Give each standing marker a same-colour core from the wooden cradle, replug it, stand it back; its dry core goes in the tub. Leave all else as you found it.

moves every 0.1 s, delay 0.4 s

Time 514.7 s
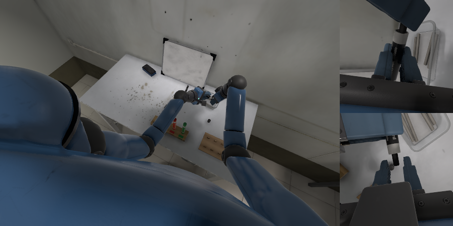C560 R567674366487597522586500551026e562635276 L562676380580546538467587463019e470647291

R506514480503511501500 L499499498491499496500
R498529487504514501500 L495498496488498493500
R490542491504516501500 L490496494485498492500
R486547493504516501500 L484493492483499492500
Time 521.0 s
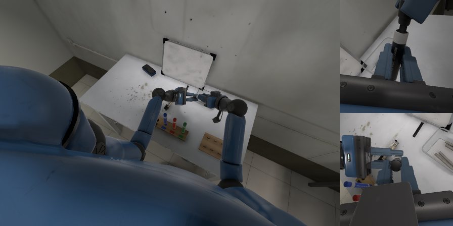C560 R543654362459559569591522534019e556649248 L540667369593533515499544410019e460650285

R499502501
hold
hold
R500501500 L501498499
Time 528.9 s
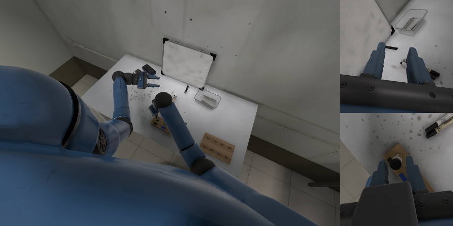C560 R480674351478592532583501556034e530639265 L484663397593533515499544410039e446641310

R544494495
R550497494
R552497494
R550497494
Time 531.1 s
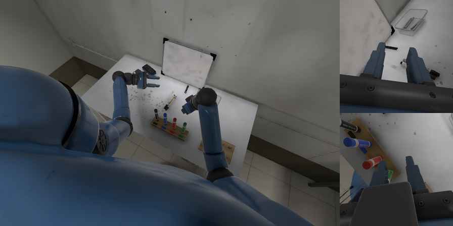C560 R522663346478592531583501556034e547645258 L484663397593533515499544410039e446641310

done
